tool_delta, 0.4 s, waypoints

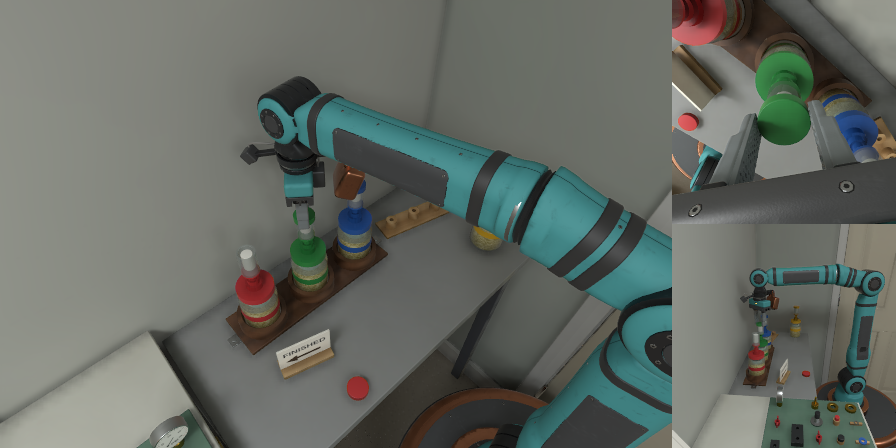R -73 570 557, 0 100 -1, -6 1 100, 42. Camera 1595, -1 73 68, 100 2 0

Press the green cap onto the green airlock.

R499500500499500500516
